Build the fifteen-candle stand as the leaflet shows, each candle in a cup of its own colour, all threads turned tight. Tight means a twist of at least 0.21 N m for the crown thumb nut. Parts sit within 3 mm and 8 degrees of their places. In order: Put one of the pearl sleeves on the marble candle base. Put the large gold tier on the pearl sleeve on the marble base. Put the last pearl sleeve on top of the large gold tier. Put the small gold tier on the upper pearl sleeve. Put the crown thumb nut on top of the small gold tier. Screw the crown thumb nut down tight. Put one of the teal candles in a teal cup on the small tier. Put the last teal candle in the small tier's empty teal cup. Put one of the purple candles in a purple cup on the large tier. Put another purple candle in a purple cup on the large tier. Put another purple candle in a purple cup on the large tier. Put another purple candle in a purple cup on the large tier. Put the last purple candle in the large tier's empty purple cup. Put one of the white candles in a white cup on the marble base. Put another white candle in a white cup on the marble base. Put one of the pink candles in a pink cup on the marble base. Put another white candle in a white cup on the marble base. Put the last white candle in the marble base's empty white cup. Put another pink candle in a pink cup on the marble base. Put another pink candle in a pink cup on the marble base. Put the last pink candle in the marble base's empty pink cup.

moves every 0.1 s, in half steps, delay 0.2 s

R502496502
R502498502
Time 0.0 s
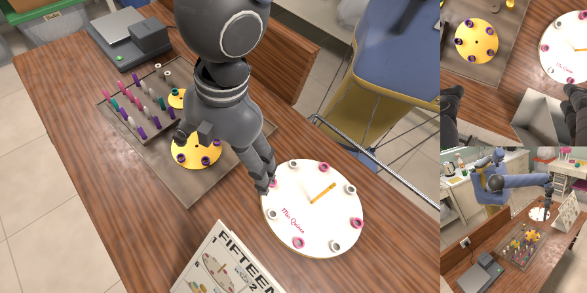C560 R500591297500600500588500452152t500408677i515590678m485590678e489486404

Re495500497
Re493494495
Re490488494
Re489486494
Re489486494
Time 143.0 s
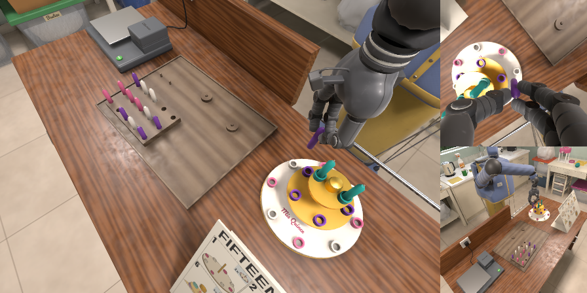C560 R558593311498600502499498600002t500486677i515515679m485507676e516467401

R587520458502484498500
R572542466500484498500
R546546478e510526453
R521540491
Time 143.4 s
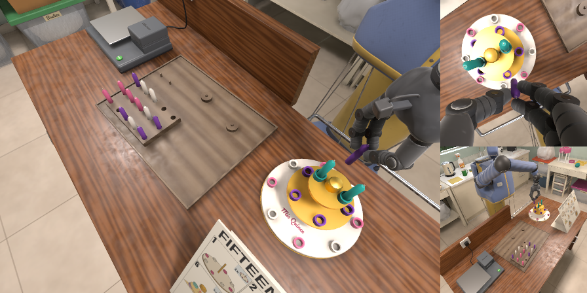C560 R577597302499600503485497599002t500486677i515515679m485507676e522470385

R508522498500498500500
R502506502500498500500
hold
hold
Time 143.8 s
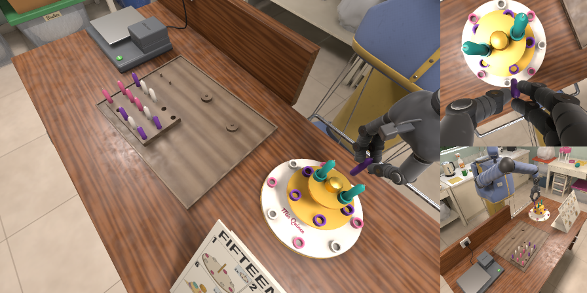C560 R579603301499600503483497599002t500486677i515515679m485507676e523472380

R480504494
R461510490
R470512492
R491512498
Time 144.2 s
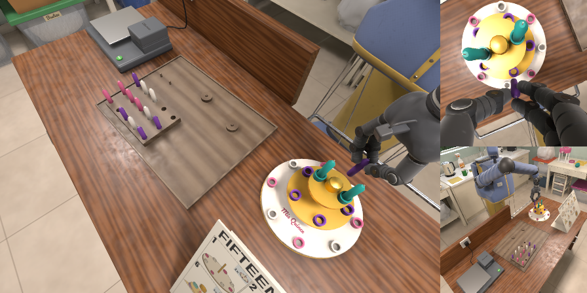C560 R575604300499600503483497599002t500486677i515515679m485507676e522473382

R504512499
R504514499
R502514500
R502516500
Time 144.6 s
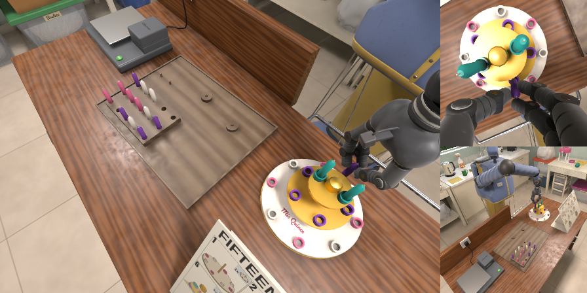C560 R573607300499600503484497599002t500486677i515515679m485507676e521475381

R504516499
R504516499
R504508499498500500500
hold
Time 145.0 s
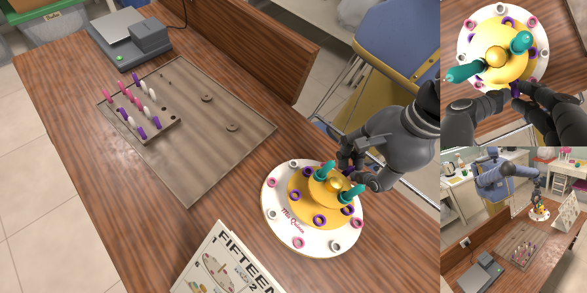C560 R573611300499600503484497599002t500486677i515515679m485507676e520478379

R502498502
hold
hold
hold
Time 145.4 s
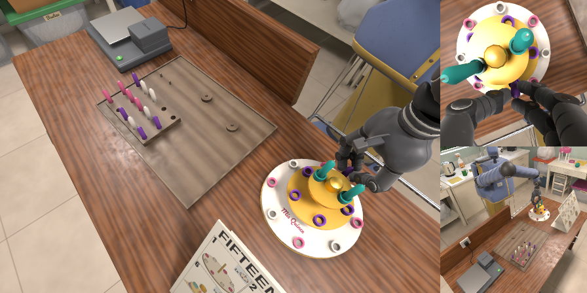C560 R573612300499600502484498599002t500486677i515514679m485507676e519478380

Rt500502499i500495498
R504496499t500501500i500499500
Rt500499500i500502500m500502500
Rt500497500i500503500m500503500
R502498500t500496499i500504499m500505500
Rt500492500i500507500m500510501
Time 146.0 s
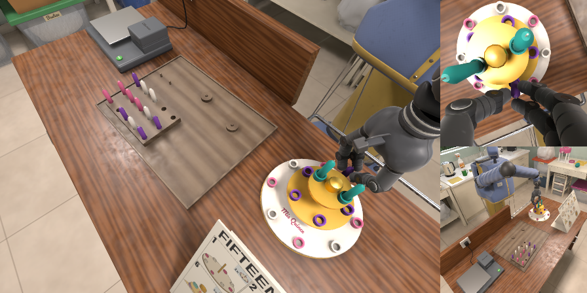C560 R573611300499600502484498599005t500485677i515516680m485508676e519478380

R502492500i500505499m500511501
R502484500m500509501
R502466500
R498446500m500503501e509468521
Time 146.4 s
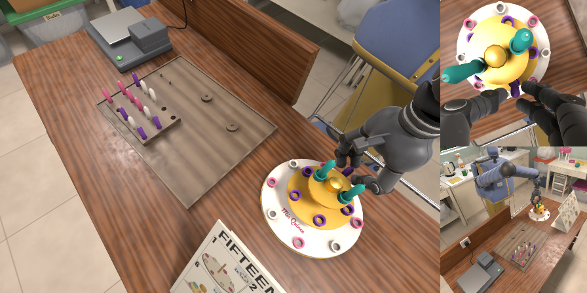C560 R573610300499600502484498599020t500477677i515522679m485518677e520477381

R487424505500504500500e510454537
R474410512500506500500
R453414521500510500500
R432432527502514500500
